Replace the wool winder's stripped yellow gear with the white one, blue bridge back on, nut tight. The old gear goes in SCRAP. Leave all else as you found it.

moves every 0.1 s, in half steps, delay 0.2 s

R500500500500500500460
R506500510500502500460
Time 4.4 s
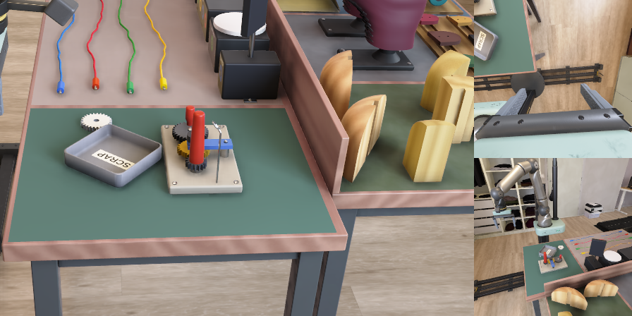C532 R439609425500600500515500401109e379513481

R515502523500506500460
R529506546500510500464
R543508566500514500500
R553508578500518500500
R554508580500518500500
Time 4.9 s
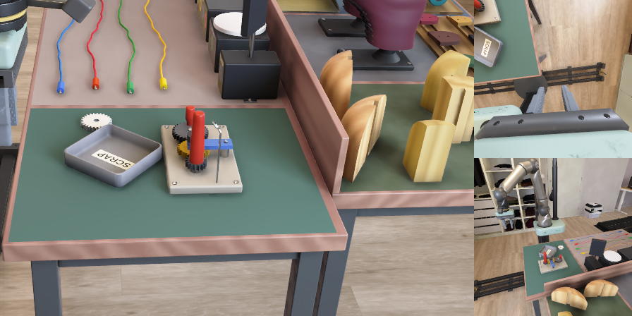C532 R446610434500600500508500400034e380512483

R554510580500518500500
R554510580500518500500
R554510580500518500500
R554508580501518498500
R554508580501518498500
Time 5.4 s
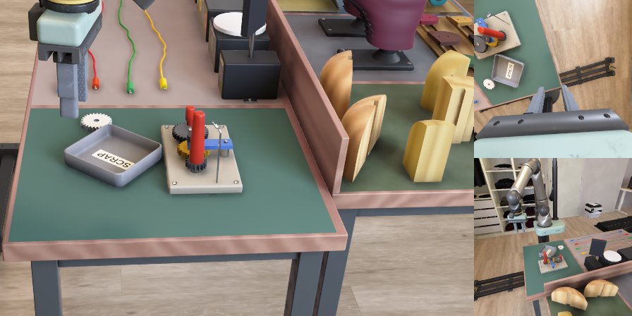C532 R460613456500600499490499400034e385513486

R555508579500518500500
R554510580500518500500
R554510580500518500500
R552510580501518498500
R554510580501518498500
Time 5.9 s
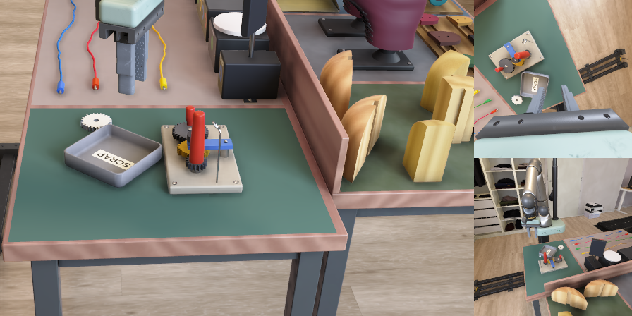C532 R477615481500600499471499404034e395516488

R551508577500518500500
R548508573502516501500
R539506557501514498500
R526504538501510498500
R513502520
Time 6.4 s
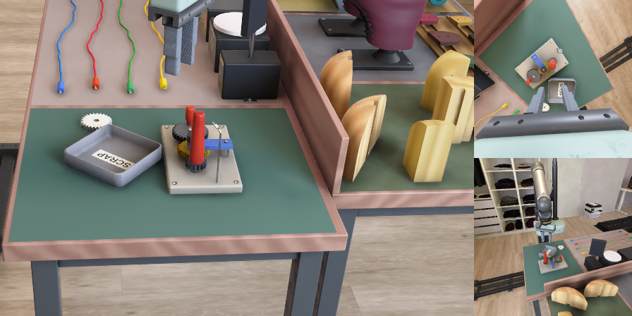C532 R489618498500600500458500409034e407520491

hold
R500498500500500500500
hold
hold
hold
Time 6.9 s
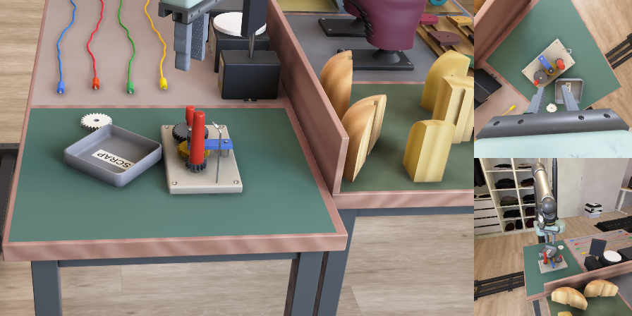C532 R490618501500600500456500410034e409521492

hold
R500500500500526500500
R500500500500558500500
R502500501500582500500e500500509
R500500500500598500500
R500500500500606500500
R500500500500608500500
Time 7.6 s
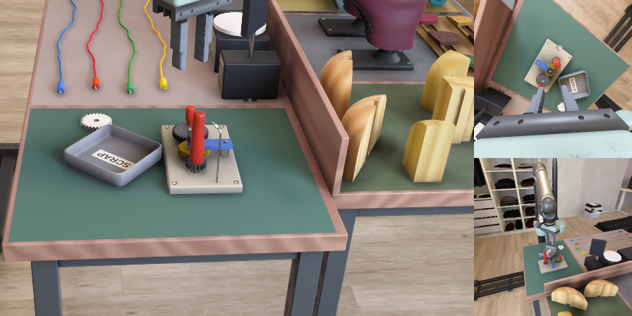C532 R490618501500600500420500440034e409521495

R500500500500608500500
R500500500498602499500
R500500500498576499500
R502502501500546500500
R507508499500528500500
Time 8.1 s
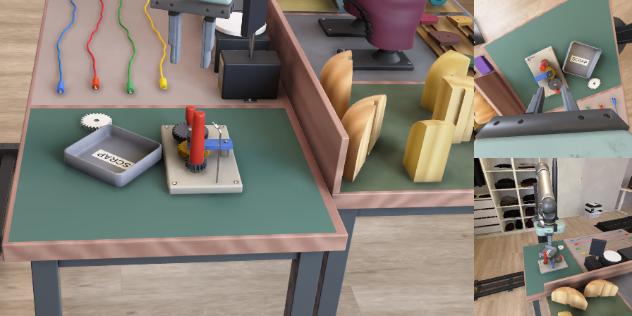C532 R490618501500600500406500533034e408521500

R516516499500520500500
R519528498500520500500
R517538497500522500500
R510532498500518500500
R502522501500512500500
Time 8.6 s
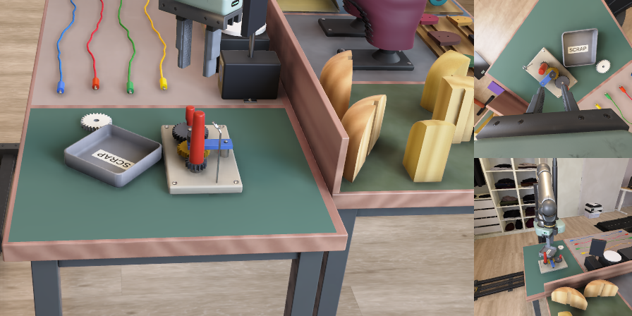C532 R494622501500600500418500557034e414524501

R499510502
hold
hold
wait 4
R500516500
R497534501e513508493
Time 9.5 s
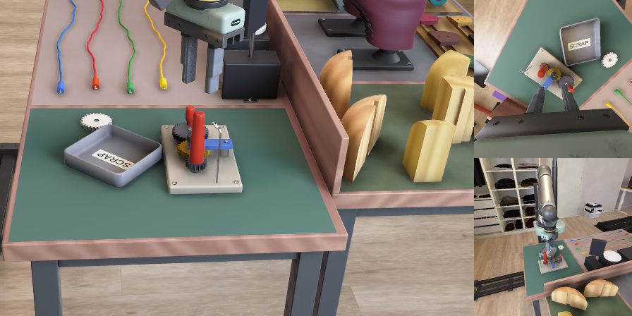C532 R494626501500600500422500563034e415525502

R496560500
R496576500
R497578501
R497568501
R500548500
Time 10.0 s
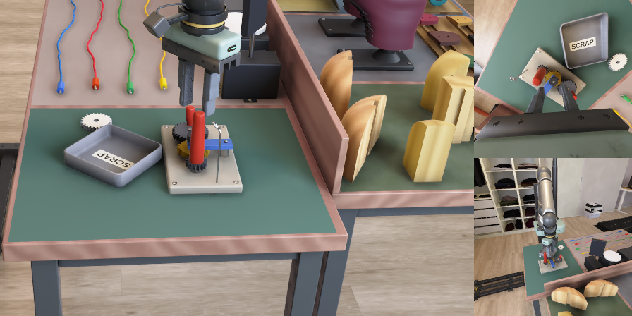C532 R494643501500600500422500563034e421529501

R500528500
R500512500
hold
hold
R500500500500500500466
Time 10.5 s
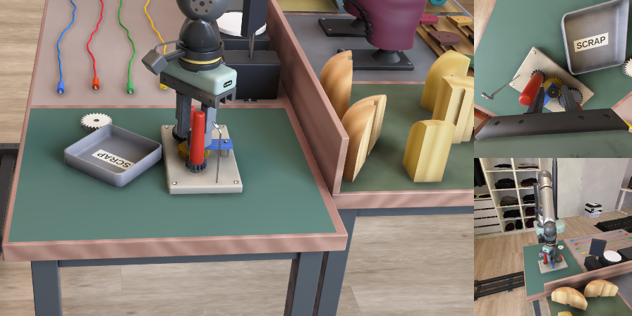C532 R493650501500600500422500563034e425532501

hold
hold
hold
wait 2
R500500500500472500500
R500498500500442500500
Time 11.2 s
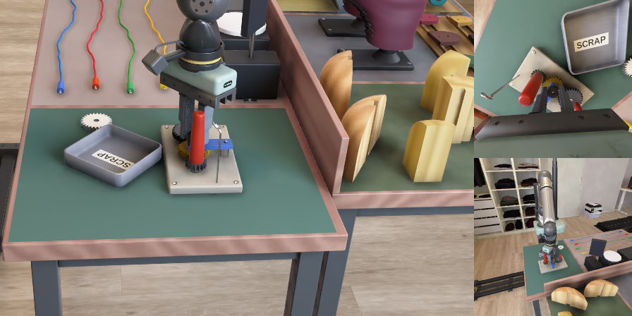C532 R493650501500600500421500561022e425532501

R500498500500418500500
R500496500500400500500
R500494500500392500500e498500459
R500494500500392500500
R500494500502392501500
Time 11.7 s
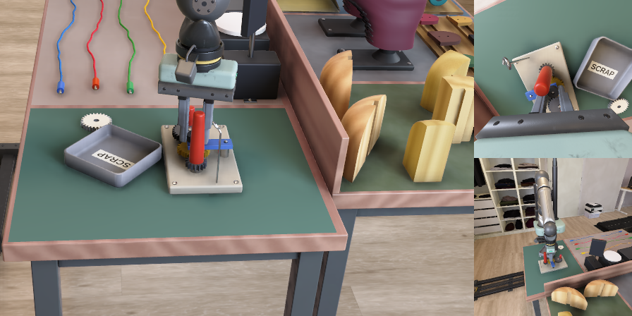C532 R493650501500600499401500488022e425532494

R500494500502392501500
R500494500502392501500
R500494500502392501500
R500494500502392501500e501510458
R500494500501392503500
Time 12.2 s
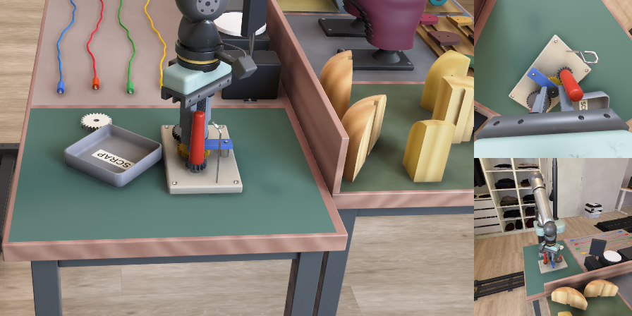C532 R493650501500600500459500409022e425534485

R500494500501392503500
R500494500499392502500e503512459
R500494500499392502500
R500494500499392502500
R500494500499392502500
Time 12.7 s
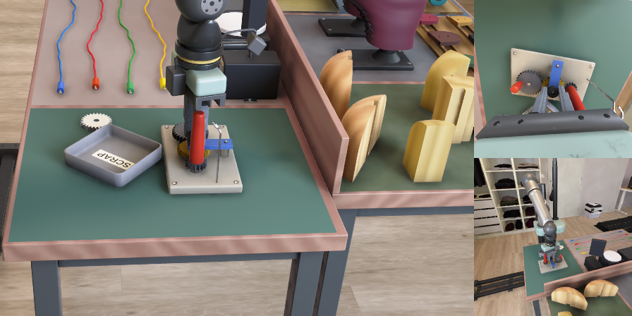C532 R493650501500600500558500418022e426537474

R500494500499392502500
R500494500499392502500e503524459
R500494500499392502500
R500494500499392502500
R500494500499392502500
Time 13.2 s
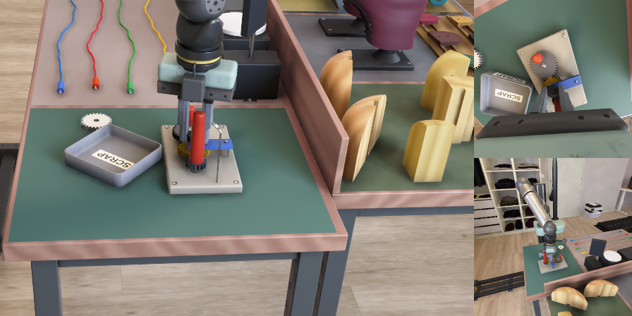C532 R493650501500600500600500508022e426543463

R502494501499392502500e504530464
R502494501499396502500
R502494501499422502500
R502494501499454502500
R502494501497480501500
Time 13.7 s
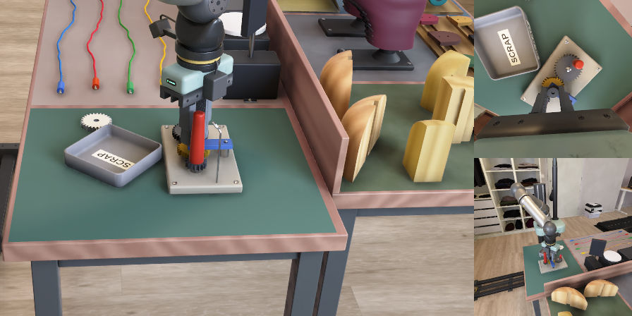C532 R493650501500600501553499585022e427550454

hold
hold
R502494501497500501510
R502494501497500501505
hold
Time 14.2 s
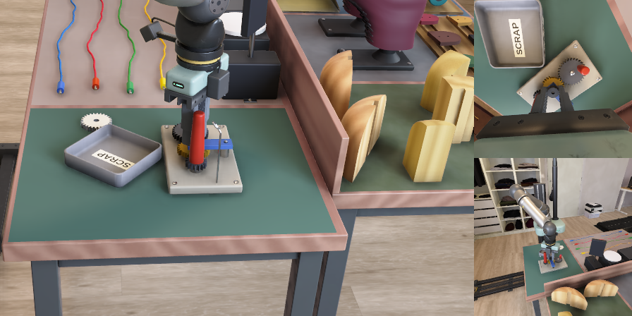C532 R494649501500600501545499589032e427551453

hold
R498504499496508500500
R499504497486520497500
R498504499485544495500
R499502502492576494500e501476534
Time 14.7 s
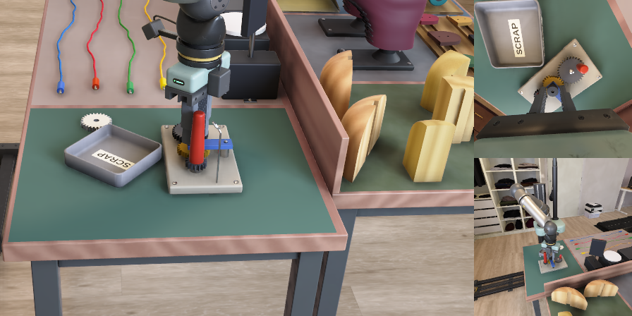C532 R494649501501600494555505584027e428549457

R498500499499598493500
R500500500502604492500
R500498500501606489500
R500498500501606489500e495480533
R500500500502606492500
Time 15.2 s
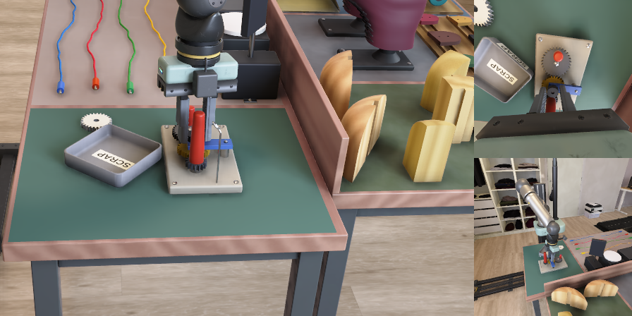C532 R494650501502600491599500516027e427542467

R500500500502606492500
R500498500500604491500
R499500502501604489500
R500500500503606490500e496486530
R498500499502606492500
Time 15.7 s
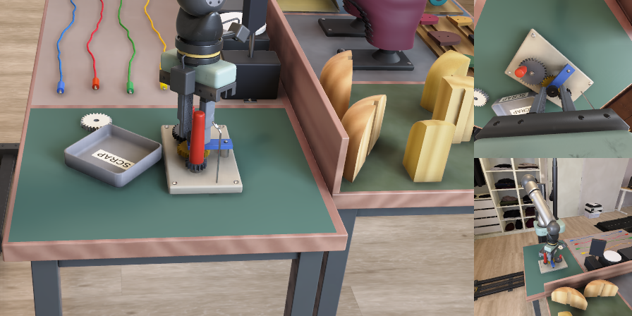C532 R494649501502600491566492425027e426537477

R501500498502606492500
R501500503500604491500
R500498500500604491500e496490531
R500498500501606489500
R499500497503606490500
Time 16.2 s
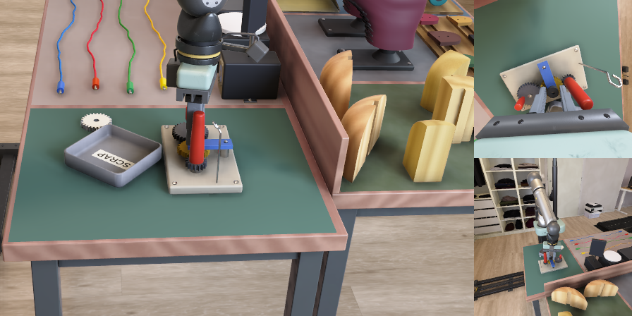C532 R494649501501600491471492405027e426534486

R499500502503604490500
R500500500500604491500
R500500500500606491500e500496531
R500500500503606490500
R500500500503604490500
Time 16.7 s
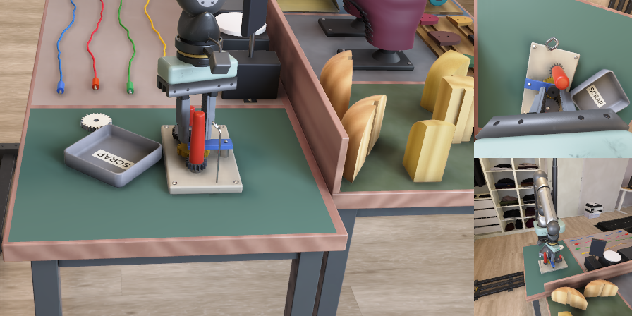C532 R494649501501600491403499474027e425532495

R499500502500604491500
R500500500500604491500
R500500500505588494500
R501500503516556499500
R499502502515528501500e503502472
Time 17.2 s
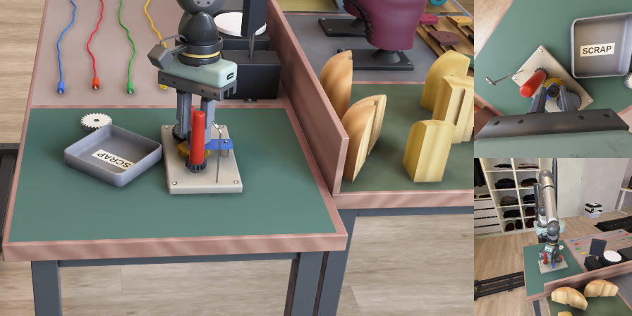C532 R493649501501600494426504567027e424532504

R500502500508510502500
R500500500502502501473
R500500500500498500500
R500500500500484500500
R500498500500460500500
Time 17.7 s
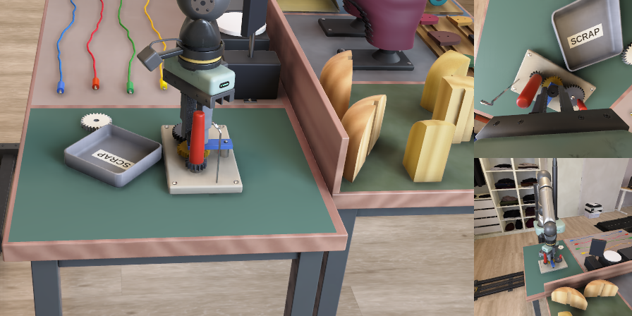C532 R493650501500600500431500573020e425532500

R500498500500434500500
R500496500500412500500
R500496500500400500500
R500494500500398500500
R500494500500398500500
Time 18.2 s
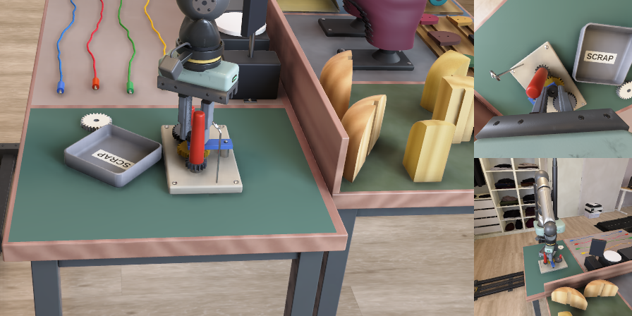C532 R493650501500600500400500505020e425532495

R500494500502398501500e500504460
R500494500500398500500
R502494501500398500500
R502494501500398500500
R502494501499398502500e502510461
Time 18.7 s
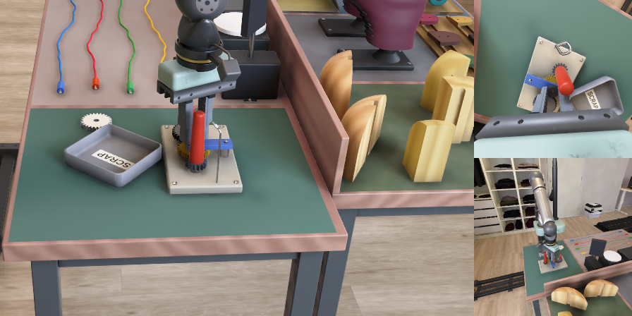C532 R493650501500600500432500426020e425533485

R502494501499396502500
R502494501499398502500
R502494501499398502500
R502494501499398502500
R502494501499398502500
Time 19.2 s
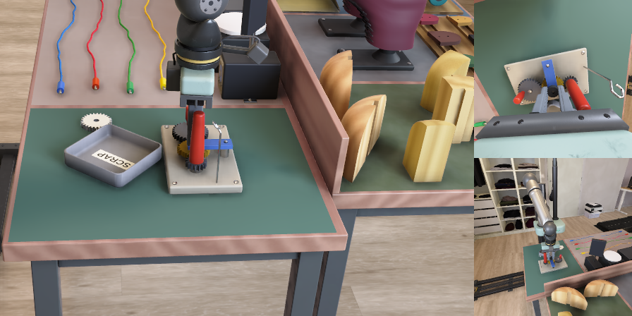C532 R493650501500600500523500403020e425536475

R502494501499396502500e503518463
R502494501498396499500
R501494503498398499500
R501494503498398499500e504522464
R501494503498398499500
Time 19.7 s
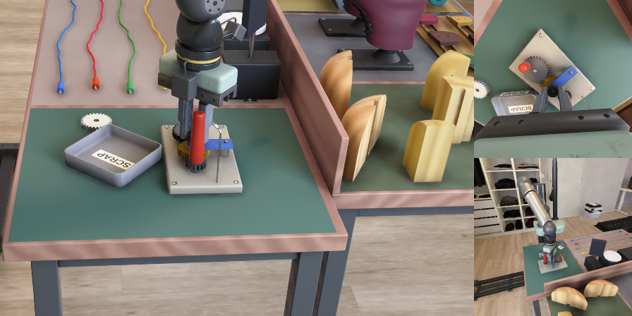C532 R493649501500600500597500474020e426541465

R501494503500398500500
R501494503500396500500
R501494503500396500500e503528468
R501494503500398500500
R501494503500414500500
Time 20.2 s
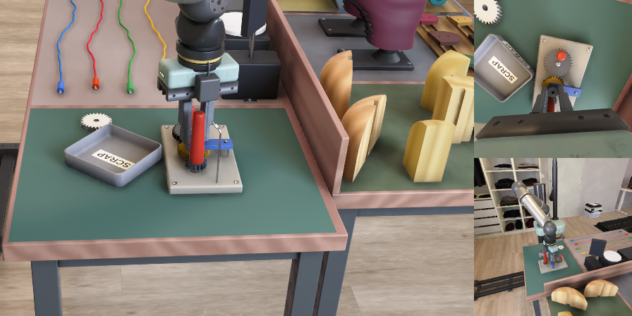C532 R493649501500600500581500558020e427549456

R499494502500442500500
R499494502500470500500
hold
R499494502500498500500
hold
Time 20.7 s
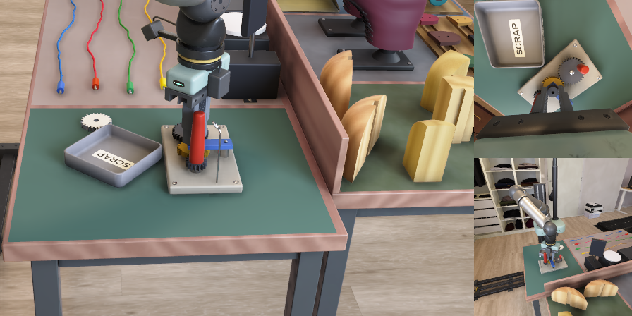C532 R493649501500600500546500589020e428552452

hold
R499494502500500500510
R499494502500500500507
hold
hold
R501502498494506499500
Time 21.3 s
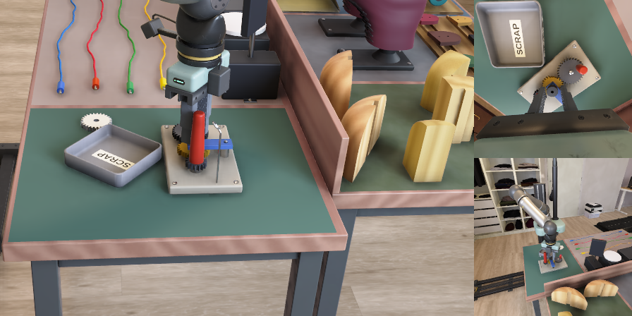C532 R493648501500600500545500589027e428552452

R501504498486518497500
R498504499485544495500e506482532
R498502499493578492500
R501502498500598491500
R500500500502604492500
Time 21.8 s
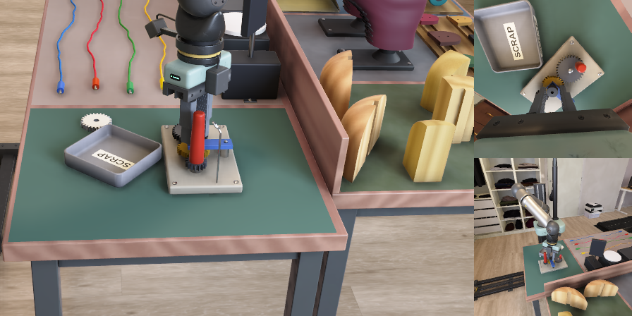C532 R493649501501600491566505575027e428548459

R500500500502606492500
R500498500500606491500e496478531
R500498500500606491500
R500500500503604490500
R500500500503604490500
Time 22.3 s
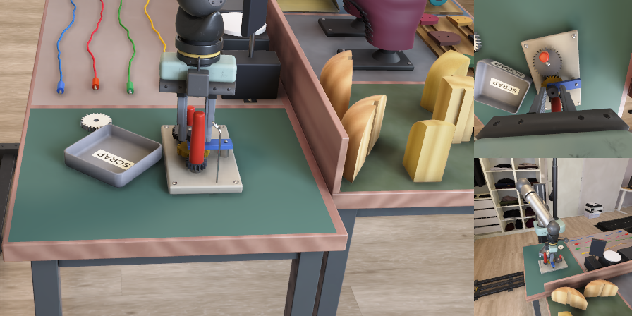C532 R494649501501600491597497475027e427541468

R498500499502606492500e496484531
R500500500500606491500
R500500500500604491500
R499498502503604490500
R500498500503606490500e496488530
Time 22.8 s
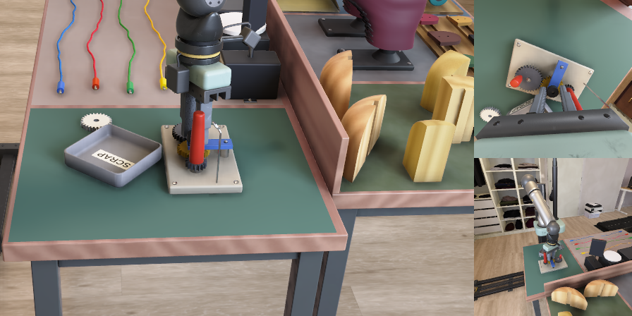C532 R494649501501600491540491409027e426536478

R500500500500606491500
R500500500500606491500
R500500500503604490500
R500500500503604490500e497494528
R500500500500606491500
